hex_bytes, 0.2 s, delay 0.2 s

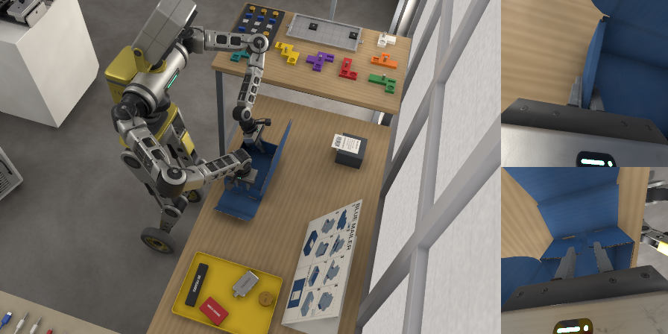R 10 1499 954, 5 99 10, -94 1 35, 34. L 98 1549 1179, 47 86 -18, -35 -1 -94, 10. Base. Camera 1579, 2 82 57, 100 -3 0

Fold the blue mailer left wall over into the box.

800800800800800800ABF7E97F68228007FA809ECA800800800
